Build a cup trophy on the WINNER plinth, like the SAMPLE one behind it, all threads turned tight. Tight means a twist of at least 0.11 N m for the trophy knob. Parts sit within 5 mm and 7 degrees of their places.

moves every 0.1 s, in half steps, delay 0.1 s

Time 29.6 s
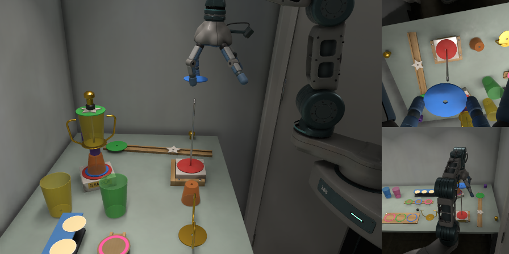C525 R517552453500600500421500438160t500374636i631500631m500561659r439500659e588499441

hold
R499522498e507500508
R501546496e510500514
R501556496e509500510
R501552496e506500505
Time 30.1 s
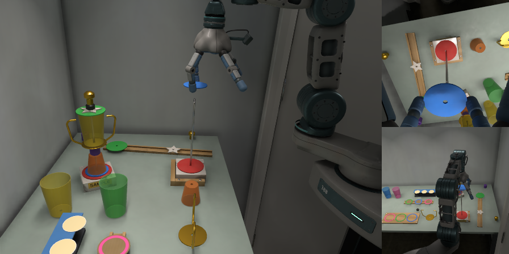C525 R518559452500600500421500438160t500374636i631500631m500561659r439500659e589499442

R501542496
R501530498
R500522500
R500518500
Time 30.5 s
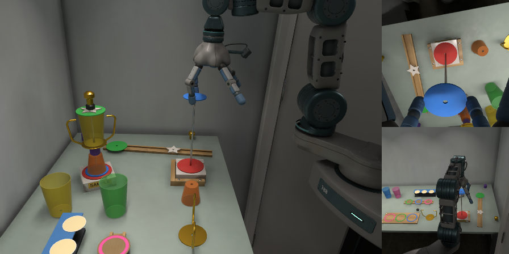C525 R518566451500600500421500438160t500374636i631500631m500561659r439500659e589499443

R500510500
hold
R500500500
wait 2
R500506500
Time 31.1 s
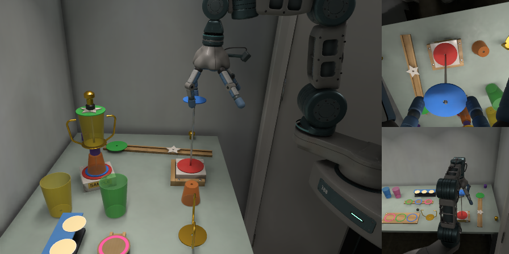C525 R518568451500600500421500438160t500374636i631500631m500561659r439500659e589499443

R500510500
R500514500
R500512500
R500508500
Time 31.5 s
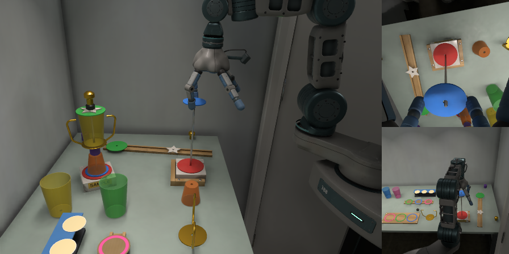C525 R518570451500600500421500438160t500374636i631500631m500561659r439500659e589499443

hold
hold
hold
R502526499500500508500
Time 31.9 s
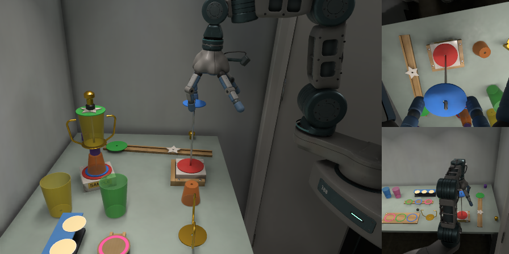C525 R518571451500600500421500438160t500374636i631500631m500561659r439500659e589499443

R502556499503500516500
R504578501504500522500
R502586501503500522500
R502592501500500515500
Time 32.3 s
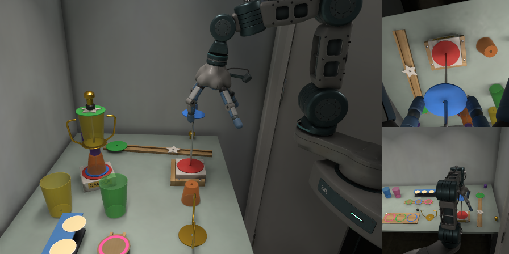C525 R518586451487599502422491438160t500374636i631500631m500561659r439500659e594499443

R502592501
R500594500
R500594500
R500594500
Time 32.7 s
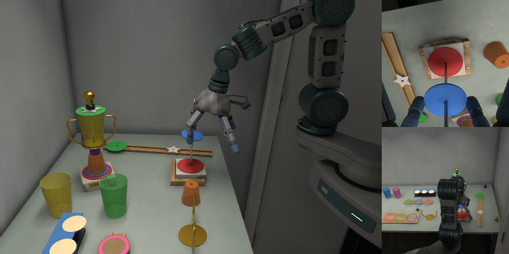C525 R518603451485599502422489438160t500374636i631500631m500561659r439500659e590499444

R500592500
R501580502
R501564502
R501548502
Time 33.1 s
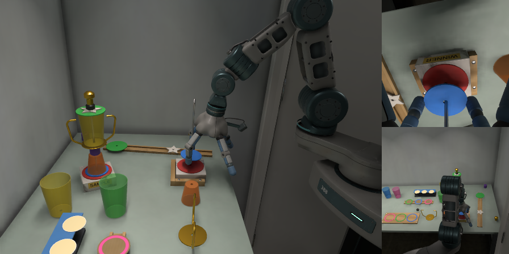C525 R518622451485599501422489438160t500374636i631500631m500561659r439500659e575503445

R500534500
R500518500
hold
hold
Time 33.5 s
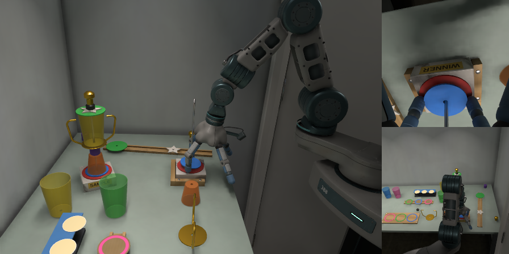C525 R518627451484599501422489438160t500374636i631500631m500561659r439500659e572505446

R501500502502500499500
hold
R500500500500500500500
Rm500507500r493500500
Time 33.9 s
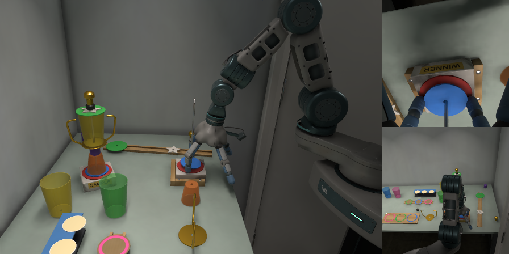C525 R518626451484599502422489438160t500374636i631500631m500562659r439500659e572505445

hold
Rm500507500r493500500
Rm500507499r493500499
Rm500504499r496500499
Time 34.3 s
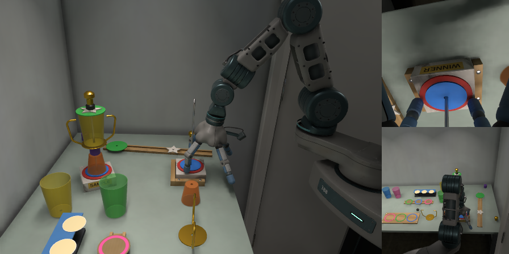C525 R518627451484599502422489438160t500374636i631500631m500569659r432500659e572505446

Rm500502499
Rm500500499
Rr500500499
Rm500499499
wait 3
R515480500t500538521i451500527m500488500r511500500
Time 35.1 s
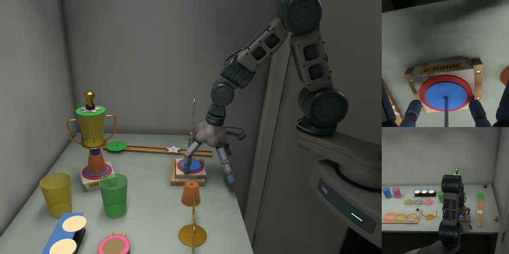C525 R518627451484599502422489438160t500374636i631500631m500570657r430500658e572505446

R532460495t500544522r512500500
R550442485501502502500m500488500r512500500e587474497
R556438471501504502500t500520503i479500504m500490500r511500500e601476497
R536444445501512504500t500513500i486500501m500495500r505500500e581484492
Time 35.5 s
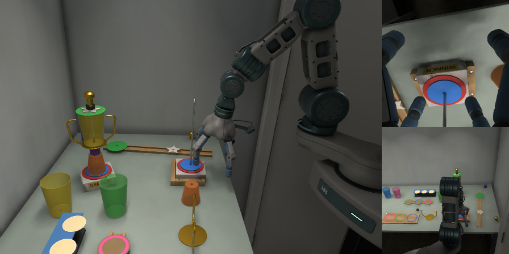C525 R526616448483599503422488439119t500419658i583500657m500557657r443500658e588500445

R507456419501520504500t500512500i488500500m500495500r505500500e544492487
R484468400500522506500t500512500i488500500e511498480
R476476399500524508500t500513500i488500500m500498500
R465496406502526508500t500512500i488500500
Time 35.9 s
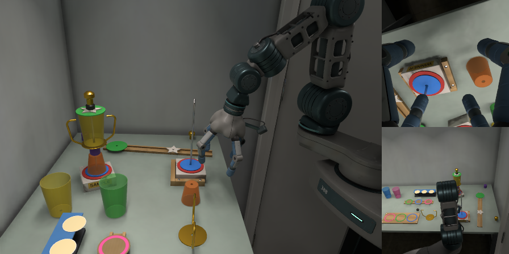C525 R526609433480598506415485450101t500433657i570500657m500553657r447500658e593499442

R454516416503528510500t500512500i488500500
R453530441502522508500t500505500i488500500
R465532469502516506500t500505500i495500500
R480522489t500503500i495500500
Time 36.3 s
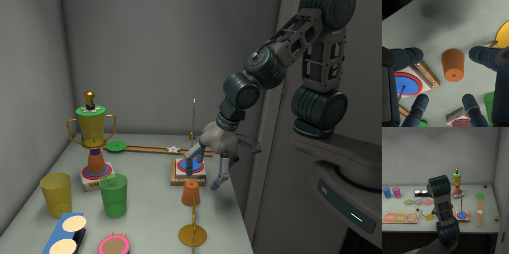C525 R517613417476596512408481466088t500445657i556500658m500552657r448500658e580501430

Rm500496500r504500500
Rt500506499i489500498m500489498r511500498
Rt500501500i498500500m500501500r499500500
Rm500504500
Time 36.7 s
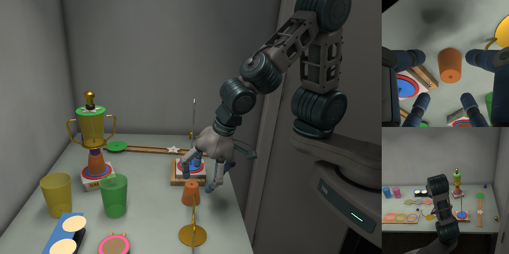C525 R516614417475596512408481467077t500450657i549500657m500546657r454500657e579501429

R499512496
R497530489
R495546485m500501500r499500500
R497552490
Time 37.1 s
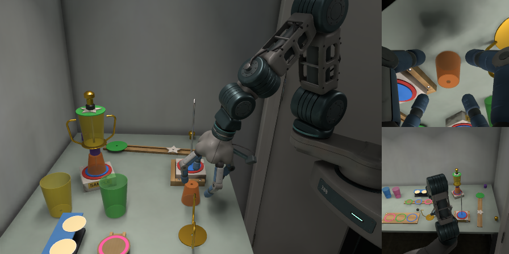C525 R515620415476596512408481467084t500449657i552500658m500552657r448500658e574503426

R501546498
R502536499
R500522500
R500510500
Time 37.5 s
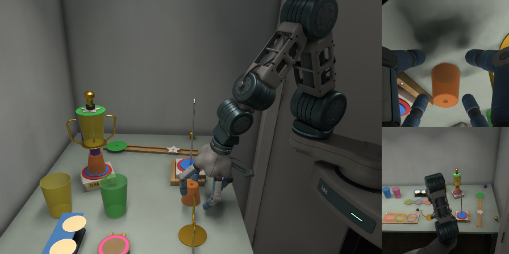C525 R515628415475596512408481467084t500449657i552500658m500552657r448500658e569506422

hold
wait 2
Rm500497500r505500500
Rm500498501r502500501
Rm500498501r502500501
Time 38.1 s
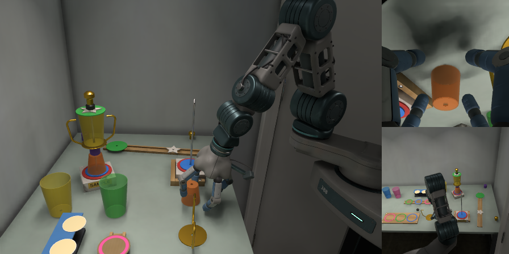C525 R515628415475596512408481467084t500449657i552500658m500552657r449500658e568506422

Rm500498501r503500501
Rm500498501
Rm500497501r504500500
Rm500497500r504500500
Rm500496500r504500500
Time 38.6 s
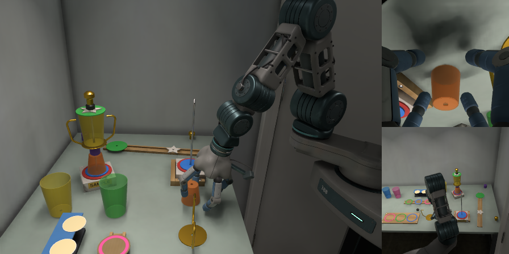C525 R515628415475596512408481467080t500449657i552500658m500548659r454500659e568506422

Rm500496500r504500500
Rm500496500r504500500
Rm500496500r504500500
Rm500496500r505500499
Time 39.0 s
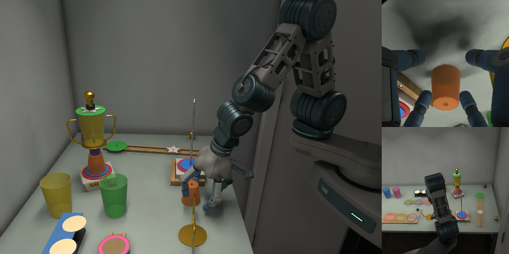C525 R515628415475596512408481467076t500449657i552500658m500544659r458500659e568506422

Rm500496500r505500499
R500490500
R500474500
R501456502m500496499r503500500
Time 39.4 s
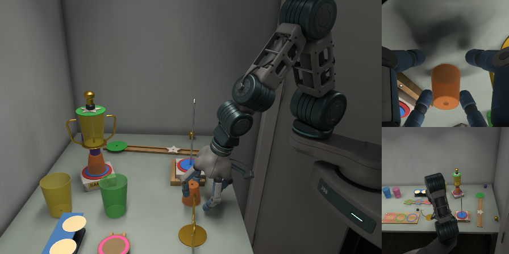C525 R515626415475596512408480467076t500449657i552500658m500543659r459500659e570505423

R499442504
R498428509500496500500
R500412515500492500500
R501400518500490500500
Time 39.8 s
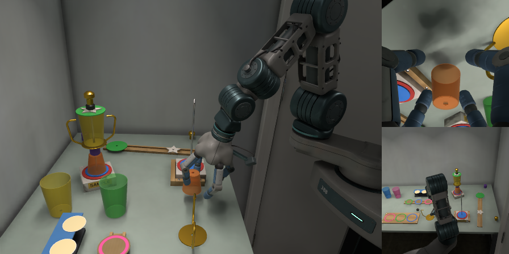C525 R515613416475596512408480465075t500449657i552500658m500543659r459500659e581500430

R499396519500488500500
R499396519502488499500
R500396521502488499500
R499398523500488500500
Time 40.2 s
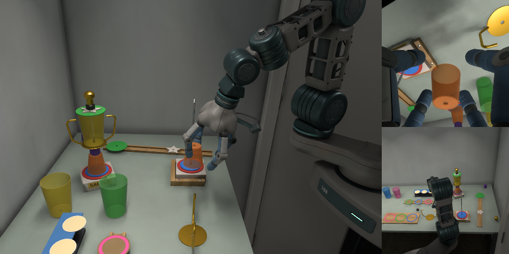C525 R515594420474596510411480458075t500449657i552500658m500543659r459500659e592498436

R499400530499488498500e535500527
R499402538499488498500
R499404546500488500500
R500410554500488500500
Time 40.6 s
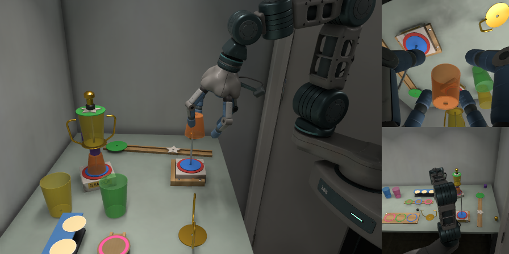C525 R515571427473596507416480450075t500449657i552500658m500543659r459500659e602498442

R498418561502486499500
R499424571502486499500
R499432580500488500500
R500446575500490500500
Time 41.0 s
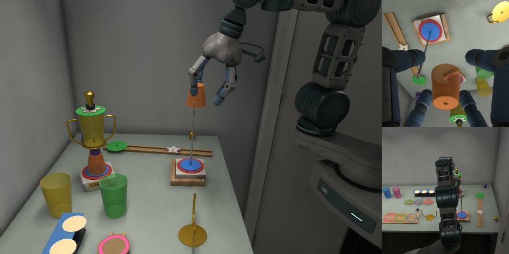C525 R515553440473596504421480441075t500449657i552500658m500543659r459500659e604498444

R499462565500492500500
R498478542
R499492519502498499500
hold
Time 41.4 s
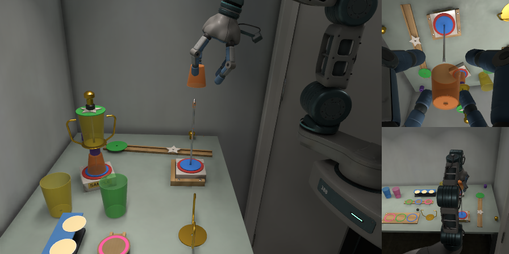C525 R515547451473596503424480438075t500449657i552500658m500543659r459500659e604498446

hold
hold
R498520501
R498542499
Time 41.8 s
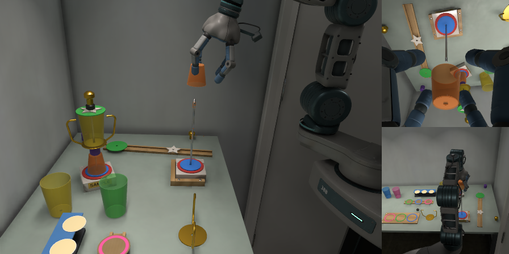C525 R515547452473596503424481437075t500449657i552500658m500543659r459500659e603498445

R498556499498500501500
R500558500
R500560500
R498560499501500502500
